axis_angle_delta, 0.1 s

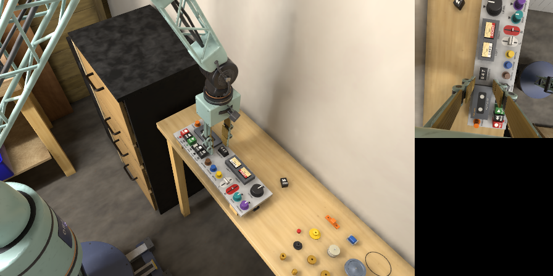R 725 -58 65, 0 0 -100, -100 -2 0, 55. Base. Camera 331 -625 947, 33 54 -78, 84 -55 -2

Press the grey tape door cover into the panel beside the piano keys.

position: 0.0 0.0 -0.1; gripper: 7.0
base: 0.0 0.0 0.0
